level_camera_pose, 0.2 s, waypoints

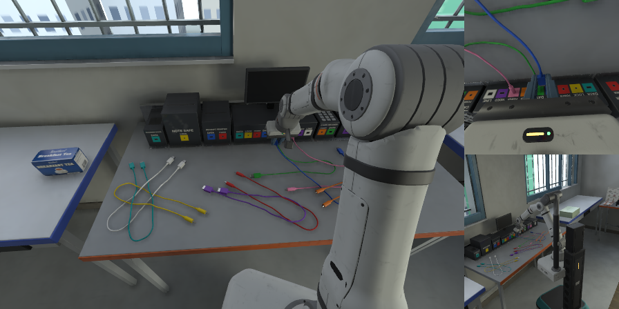R 175 529 585, -3 94 35, -100 0 -8, 16. Base. Head 17 46. Camera 603, 0 72 70, 100 0 0
R544632396497594535400500492016 B500500500 E500500

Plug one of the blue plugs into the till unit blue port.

R538635399495594534401500487000
